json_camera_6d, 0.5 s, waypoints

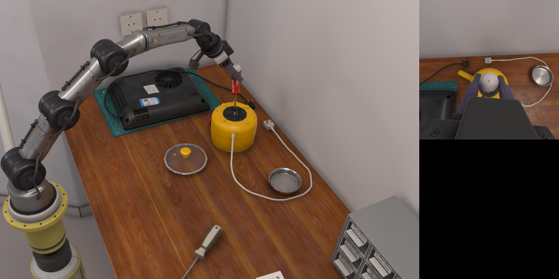R 90 -215 1538, 52 44 74, 31 70 -64, 33. Camera 1934, 3 -73 -69
{"arm": {"position": [0.090, -0.215, 1.538], "rotation": [0.796, -0.560, -0.229, 0.313, 0.704, -0.637], "gripper": 0.033}}

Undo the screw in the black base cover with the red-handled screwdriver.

{"arm": {"position": [0.091, -0.215, 1.536], "rotation": [0.798, -0.247, -0.550, -0.226, 0.723, -0.653], "gripper": 0.000}}
